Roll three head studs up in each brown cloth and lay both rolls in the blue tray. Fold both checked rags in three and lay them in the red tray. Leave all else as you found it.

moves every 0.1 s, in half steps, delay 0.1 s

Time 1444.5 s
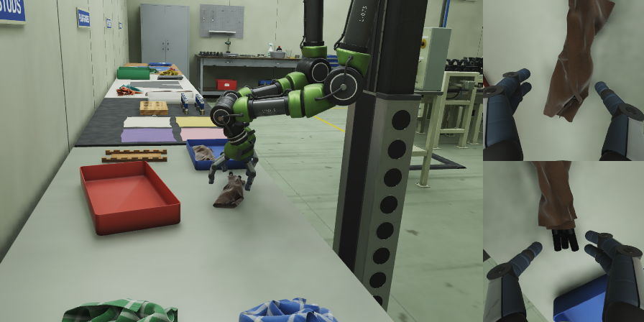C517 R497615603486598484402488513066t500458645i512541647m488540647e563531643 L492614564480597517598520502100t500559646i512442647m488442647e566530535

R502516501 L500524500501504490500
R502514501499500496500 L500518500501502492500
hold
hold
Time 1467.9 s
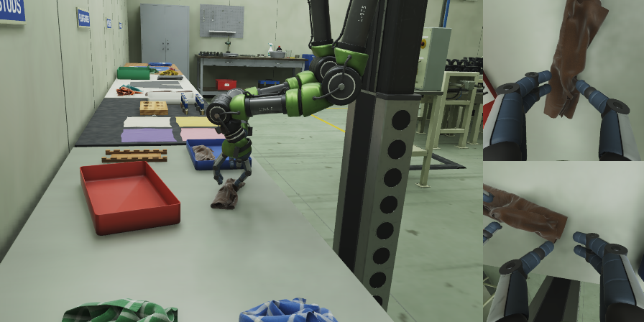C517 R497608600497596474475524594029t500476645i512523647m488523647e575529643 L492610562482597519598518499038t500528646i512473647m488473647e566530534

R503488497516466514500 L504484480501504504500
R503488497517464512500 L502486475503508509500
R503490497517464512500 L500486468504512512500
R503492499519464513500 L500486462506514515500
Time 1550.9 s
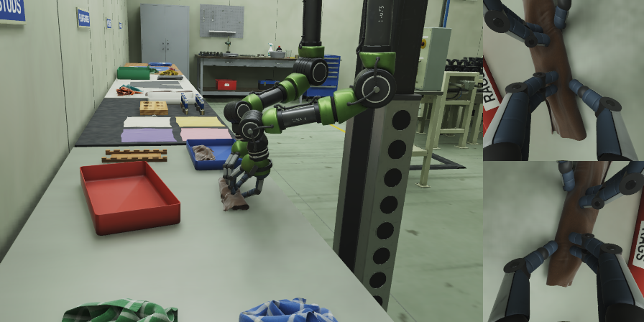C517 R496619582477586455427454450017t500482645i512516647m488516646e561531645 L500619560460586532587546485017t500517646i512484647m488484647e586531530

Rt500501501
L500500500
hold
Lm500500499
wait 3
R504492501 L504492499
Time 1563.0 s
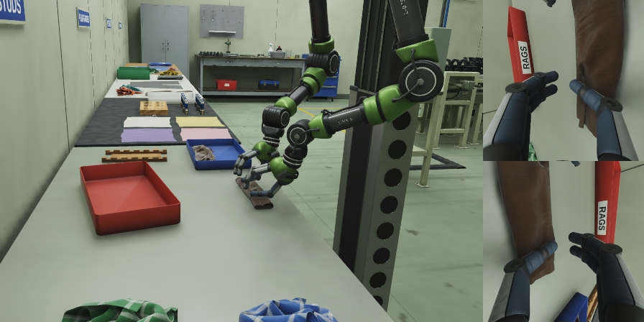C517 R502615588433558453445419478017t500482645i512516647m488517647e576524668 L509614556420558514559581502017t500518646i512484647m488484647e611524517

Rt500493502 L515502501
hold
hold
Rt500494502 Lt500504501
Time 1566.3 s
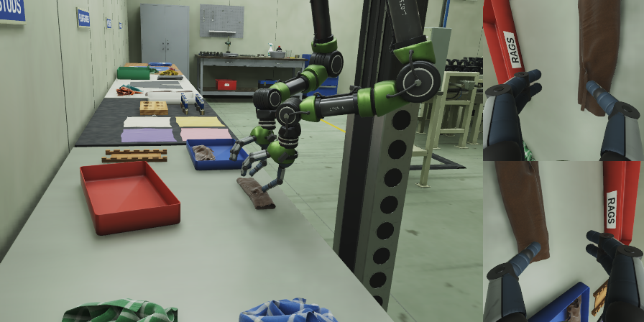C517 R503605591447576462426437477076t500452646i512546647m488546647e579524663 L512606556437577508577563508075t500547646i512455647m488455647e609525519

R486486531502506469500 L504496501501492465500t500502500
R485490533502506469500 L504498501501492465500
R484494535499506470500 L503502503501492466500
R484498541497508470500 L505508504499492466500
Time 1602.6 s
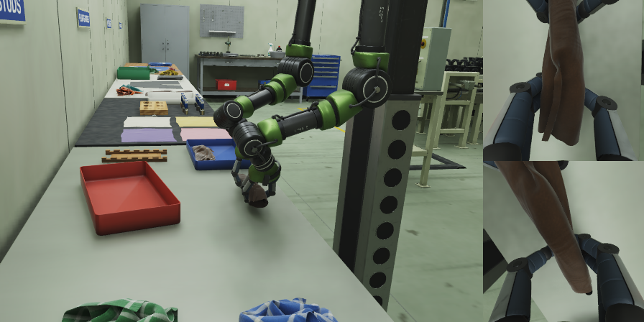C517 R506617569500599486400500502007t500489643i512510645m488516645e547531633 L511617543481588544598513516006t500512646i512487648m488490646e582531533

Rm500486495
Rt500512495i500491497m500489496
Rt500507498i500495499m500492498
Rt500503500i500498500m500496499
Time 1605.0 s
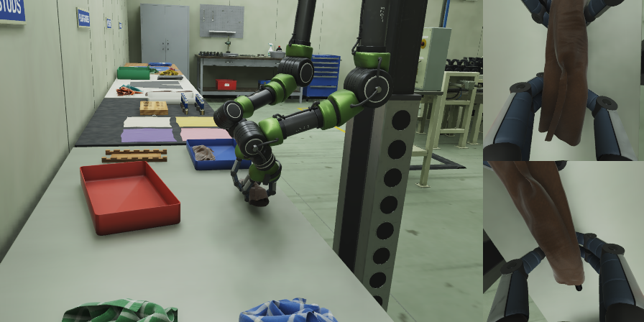C517 R506617569499599487400500503027t500477645i512520647m488522647e547531633 L512617544480588544598514516007t500512646i512488648m488490646e583531533

R502514501504496506500t500506498i500494498m500494498 L502506501
R502514501504496506500t500509497i500492498m500492498 L502506501
R500512500t500509497i500493498
Rm500493498 L502502501
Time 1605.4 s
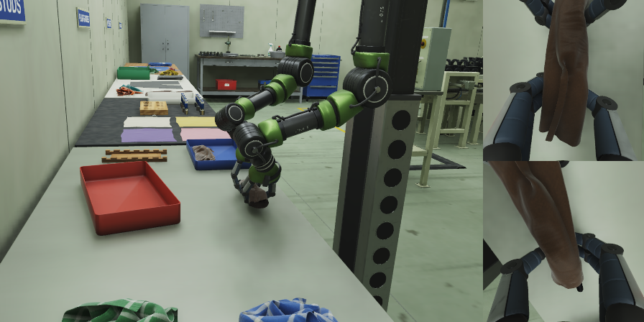C517 R506619569497599489400497501023t500479645i512516646m488520647e546531632 L511619544480588544598514516006t500512646i512488648m488490646e582531533

Rt500505499
Rt500502500i500499500m500497499
Rt500501501i500501501m500499500
Rt500500501i500502501
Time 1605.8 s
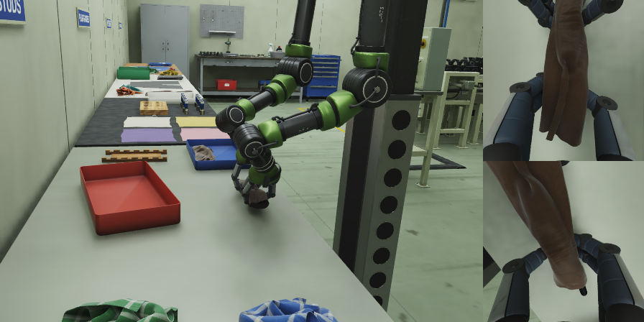C517 R506621569496599489400496500016t500482644i512512645m488517646e546531632 L511619544480588544598514516007t500512646i512487648m488490646e582531533

hold
hold
Rm500499500
Rt500501500
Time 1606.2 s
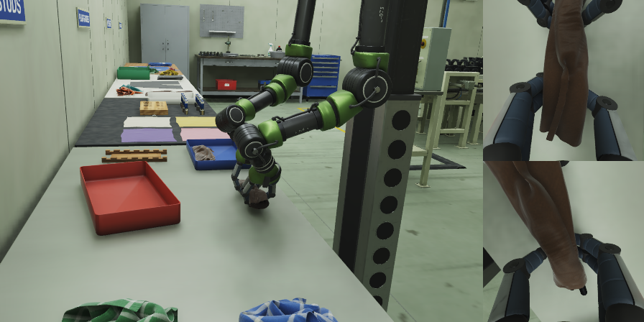C517 R506620568496599489400496500018t500481645i512514646m488518646e546531632 L512619544480588544598514516007t500512646i512487648m488490646e582531533

hold
hold
Rt500501500
hold
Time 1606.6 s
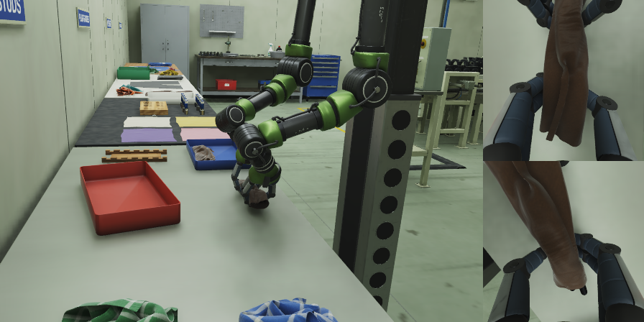C517 R506620568496599489400496500018t500481646i512514646m488518647e546531632 L512619544480588544598514516007t500512646i512487648m488490646e582531533

hold
hold
hold
hold
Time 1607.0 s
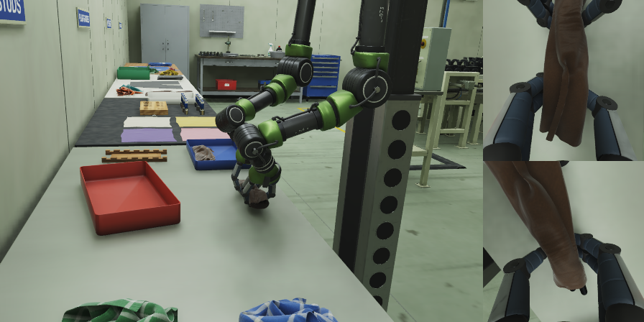C517 R506620569496599489400496500018t500480646i512514646m488518647e546531632 L512619544480588544598514516007t500512646i512487648m488490646e582531533

hold
hold
hold
Rt500501500i500501501m500499500
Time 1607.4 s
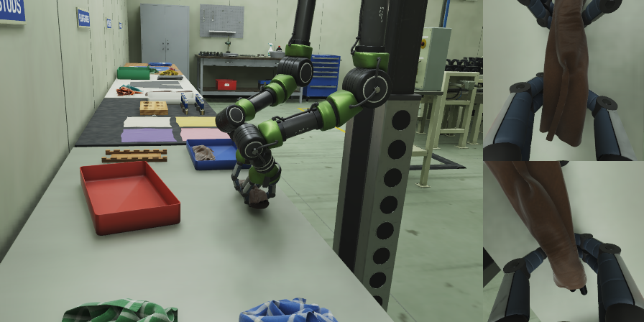C517 R506620569496599489400496500018t500480646i512514646m488518647e546531632 L512619544480588544598514516007t500512646i512487648m488490646e582531533

Rt500495500i500507501m500504500
Rt500484501i500519502m500516501
Rt500477500i500527500m500523500
Rt500479499i500523499m500521499
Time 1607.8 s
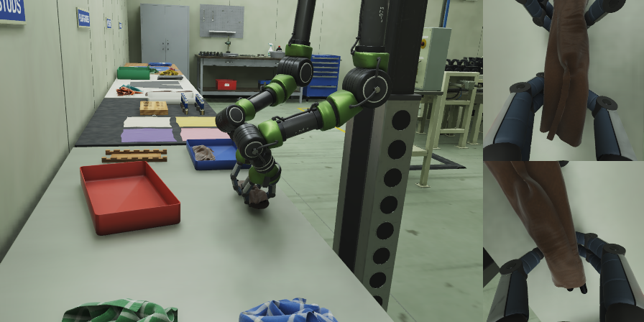C517 R506620568496599489400496500039t500471647i512525648m488528648e546531632 L512619544480588544598514516007t500512646i512487648m488490646e582531533

Rt500484498
Rt500494499m500506499
Rt500499500m500501500
Rt500502500i500501500
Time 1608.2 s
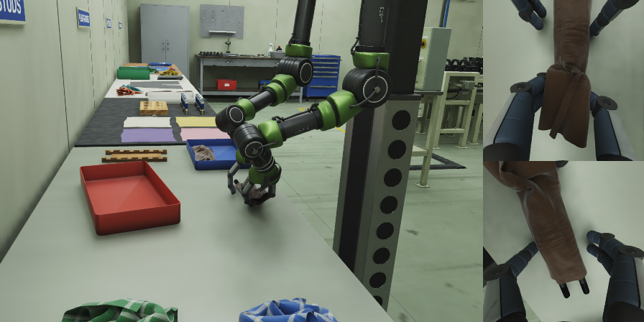C517 R506620569496599489400496500074t500453645i512543646m488544647e546531632 L512619544480588544598514516006t500512646i512488647m488490646e582531533

hold
Rt500501500
hold
hold
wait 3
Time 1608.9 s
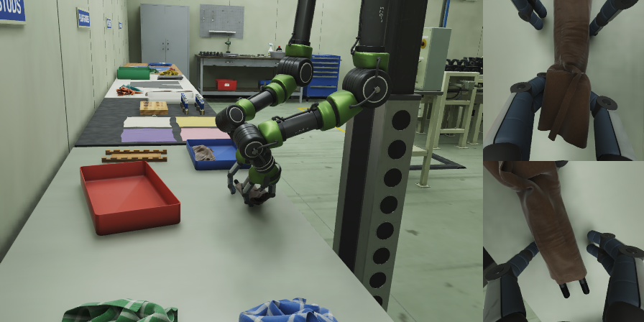C517 R506620569496599489400496500072t500455645i512544646m488544647e546531632 L512619544480588544598514516006t500512646i512489647m488490646e582531533

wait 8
R503496503499498502500 L502500501501500498500t500501500i500500499m500498501
R504492506497498501500 L502500501501500496500t500513501i500488501m500486502
R506486513493498502500 L502498501503498492500t500524501i500479501m500474501
R504480518491500503500 L502498501501498492500t500528500i500475500m500471500
R504474527492504504500 L502498501499496489500t500521498i500478498m500478498
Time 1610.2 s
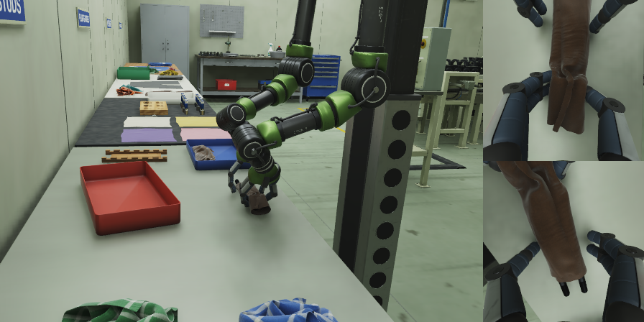C517 R506619569496599487400495499072t500455645i512544646m488544647e547531633 L512619544482588544598512517038t500529647i512475648m488473648e581531533

R500468532492510504500 L502500501495496490500i500485498
R498468539495516503500 L502500501495496490500t500505499
R496468545497520503500 L502500501495496490500m500498500
R493472548499524502500 L503500499492496491500
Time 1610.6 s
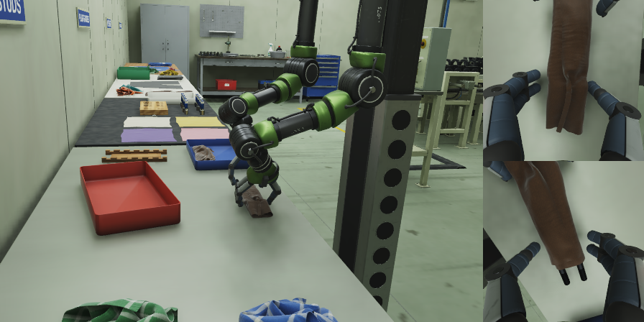C517 R506615574493598484400494505072t500455645i512544646m488544647e552531639 L512619543486590542598506519071t500545645i512457646m488457646e579531532

R494476551500528500500 L501500498492496493500
R491478552501530498500 L503500499489496494500
R491480552501532496500 L502500501489498494500
R491482552501532496500 L502500501489498496500
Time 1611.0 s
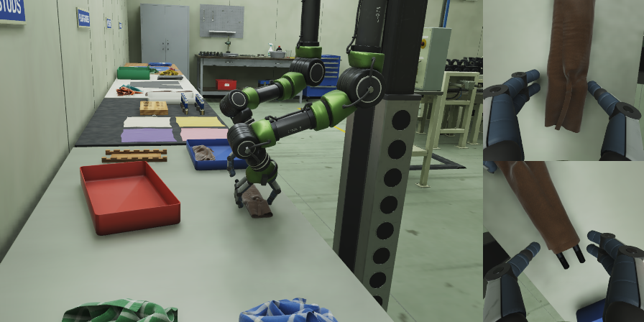C517 R505610583491598485403494522072t500455645i512544646m488544647e560531644 L512619543489592537598503521072t500545645i512456646m488456647e578531532

R492486550501532496500 L502500501489498496500
R493490548501532496500 L503500499489498496500
R492494544501532496500 L503500499489498496500
R494496542500532494500 L501500498489498496500
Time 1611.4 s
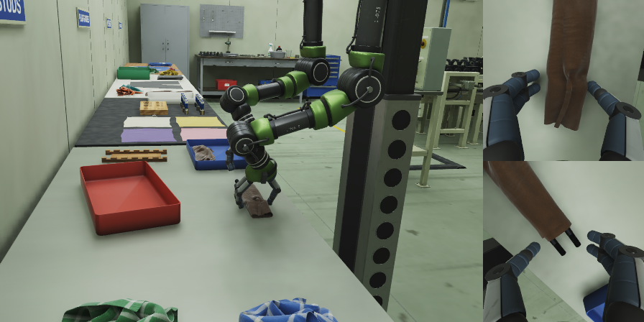C517 R503609590491599487407496536072t500455645i512544646m488544647e563531645 L512620543491594532598502521072t500545645i512456646m488456647e578531532

R495498540500532494500 L501500498487498496500
R494498538501532492500 L503500499487500496500
R494498536501530492500 L503500499487500496500
R496498532501530492500 L503500499487500496500
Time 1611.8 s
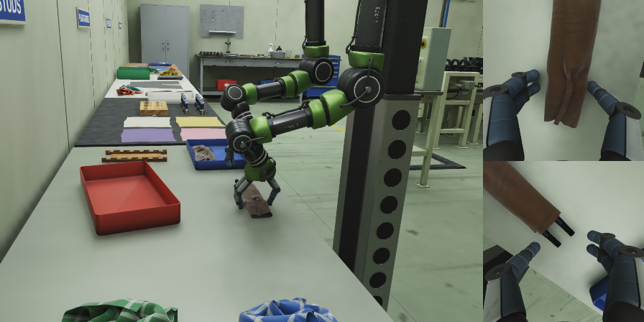C517 R502608596493599488414500552072t500455645i512544646m488544647e566530646 L512620542493596526598501522072t500545645i512456646m488456647e578531532

R496498530502530494500 L503500499487500496500
R498498527502526494500 L502500501489500496500
R499498521501522496500 L504500501491500497500
hold
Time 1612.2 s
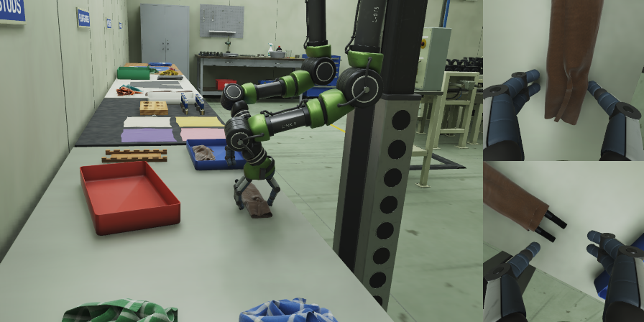C517 R501608600495599490423503564072t500455645i512544646m488544647e569530645 L512620542495598519598501522072t500545645i512456646m488456647e577531532

hold
R501500503 L502498501
hold
hold
R501500498499504497500t500509500i500491500m500492500
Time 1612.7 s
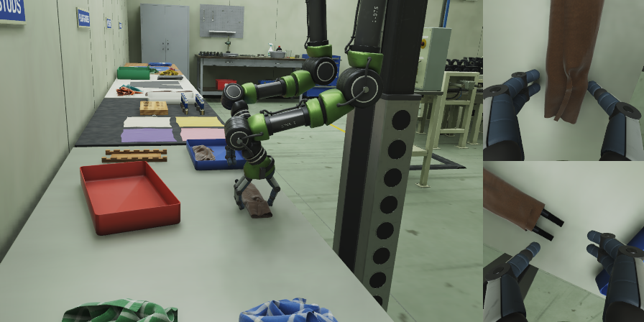C517 R501608602495599490426503567072t500455645i512544646m488544647e569530645 L512620542496598517598500522072t500545645i512456646m488456647e577531532

R499500497496510494500t500512500i500488500m500488500
R497500495490516491500t500512500i500488500m500488500
R494500494487522487500t500512500i500488500m500488500
R494502492485526487500t500505500i500496500m500496500
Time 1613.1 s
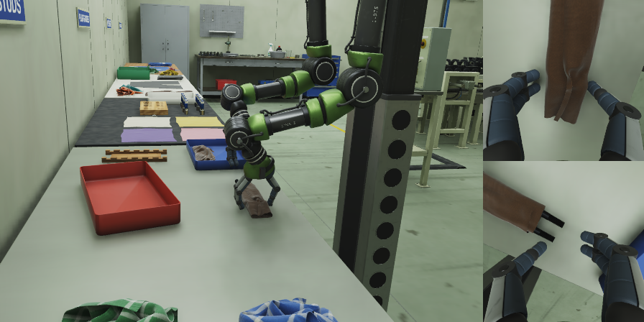C517 R501609601498599488430507571049t500467645i512533647m488533647e569530644 L512620542496598517598500522072t500545645i512456646m488456647e577531532

R494504492486528485500t500506499i500495499m500495499
R496506492486528485500t500503500i500497500m500496500
R496506494486528485500t500505500i500495500m500495500
R497508495484528484500m500496500
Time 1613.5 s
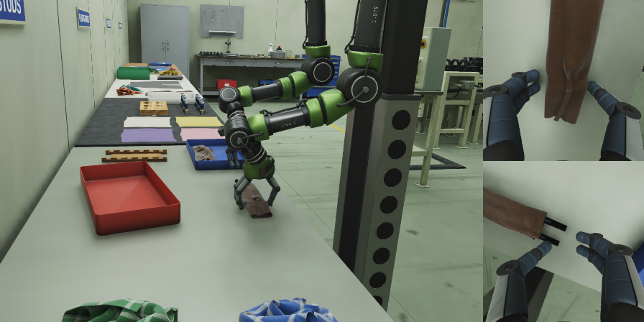C517 R500609600504598480442518579036t500473645i512527646m488526647e567530643 L512620542496598517598500522072t500545645i512456646m488456647e577531532

R497508495484528484500t500508498i500494499m500493498
R497510495484528484500t500501500i500499500m500499500
R499510496486528485500
R501514496484526486500t500497501
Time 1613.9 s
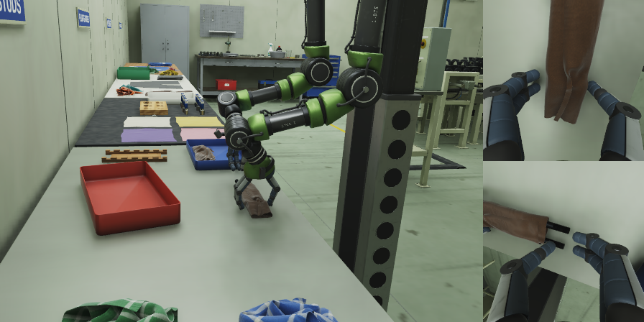C517 R499611598509595470459531586028t500478645i512523646m488522646e566530641 L512620542496598517598500522072t500545645i512456646m488456647e577531532

R501518496482526486500
R503522499479524487500
R503524499478524489500
R503526499480520491500
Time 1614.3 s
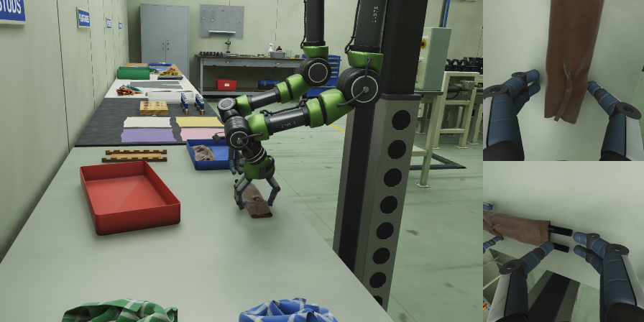C517 R499613598511591461471541587030t500476645i512523646m488523647e565531640 L512620542496598517598500522072t500545645i512456646m488456647e577531532

R503524499484516492500
R503520499
R503514499494506498500
hold
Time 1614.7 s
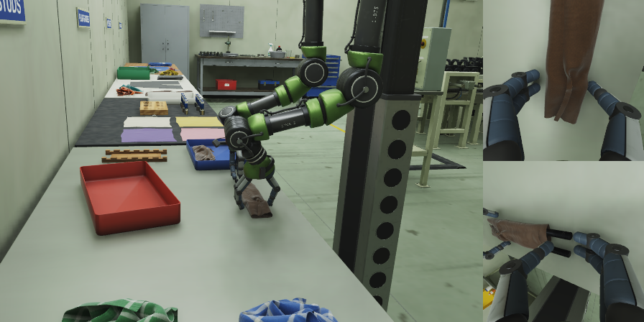C517 R499617597511587452480549585030t500476645i512523646m488523647e562531640 L512620542496598517598500522072t500545645i512456646m488456647e577531532

R502504501498502499500
hold
R502500501
hold
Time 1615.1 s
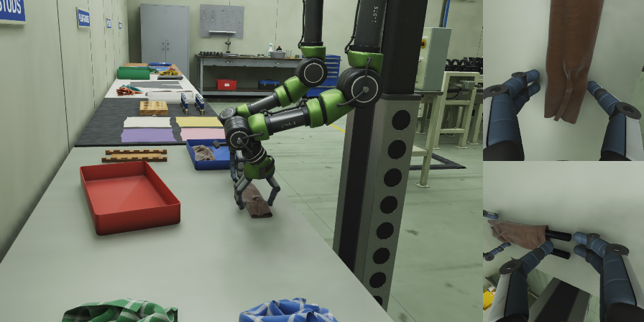C517 R499618597511587451481550585030t500476645i512523646m488523647e562531640 L512620542496598517598500522072t500545645i512456646m488456647e577531532

hold
R503498497
R503498492
R504498489
R502500486
R503500484
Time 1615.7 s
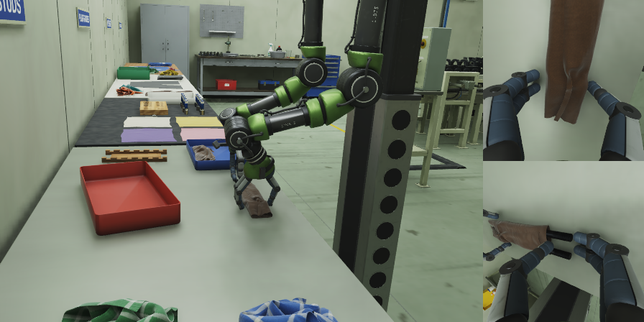C517 R499618596511587451481550584030t500476645i512523646m488523647e562531640 L512620542496598517598500522072t500545645i512456646m488456647e577531532

R504500482
R504500482
R506500483
R504498482i500499500
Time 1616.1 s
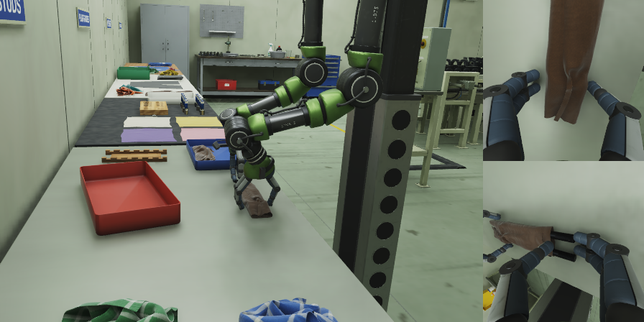C517 R499618593511587451481550585030t500476645i512524646m488523647e562531640 L512620542496598517598500522072t500545645i512456646m488456647e577531532

R506498481
R506498481
R506500481
R506500483
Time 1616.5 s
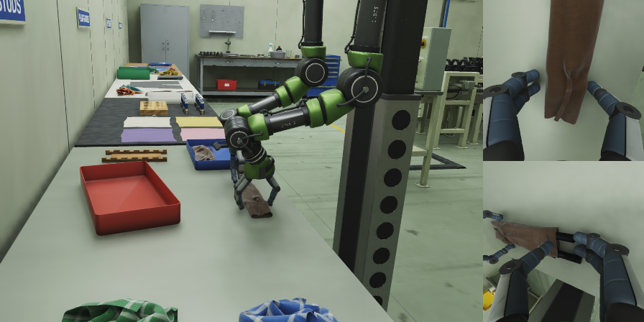C517 R500618591511587451481550585030t500476645i512523646m488523647e562531640 L512620542496598517598500522072t500545645i512456646m488456647e577531532

R506498483
R508498482i500499501
R508498482
R507500485
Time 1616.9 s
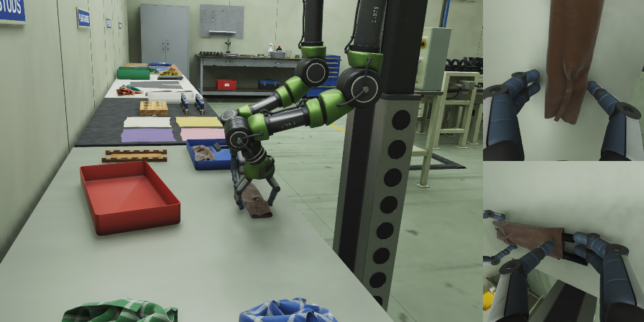C517 R501618588511587451482550585030t500476645i512523647m488523647e562531641 L512620542496598517598500522072t500545645i512456646m488456647e577531532

R506500487i500499500
hold
hold
Ri500499499
